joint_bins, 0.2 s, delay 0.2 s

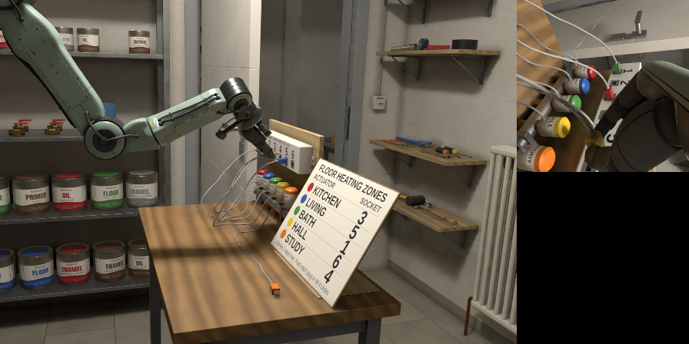R joints 38 25 90 45 -80 -104, 688 -285 252, 60 -31 -74, 51 86 6, 6, tips 20 36 148, 22 69 150, 8 54 76, -13 52 67. Torso joints 752. Base. Camera -440 -1237 504, 74 64 -21, 66 -75 3

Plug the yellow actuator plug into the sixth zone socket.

128 132 117 130 132 120 0 128 128 128 128 127 127 128 128 128 128 128 128 128 128 128 128
